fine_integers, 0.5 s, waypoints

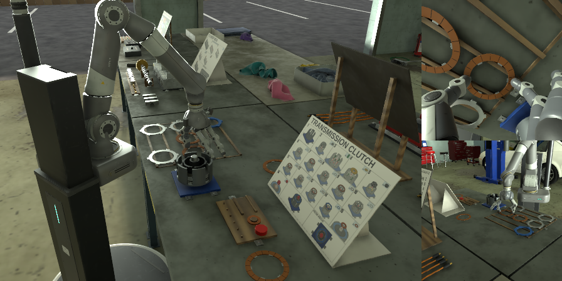R 398 -179 882, 0 -1 -100, -7 -100 1, 87, tips 0 -58 176, 30 121 160, 0 52 178, -30 121 160. Base. Camera -611 -1086 1601, 69 57 -45, 64 -77 0
39755,-17873,88168,31265,-1055,6,8721,0,-5806,17556,3034,12096,15982,0,5244,17796,-3034,12109,15988,0,0,0

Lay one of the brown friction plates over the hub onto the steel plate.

38955,-19291,90902,31252,-1062,-15,7220,0,-5166,17560,3034,10554,17047,0,4088,17697,-3034,10588,17057,7,0,0
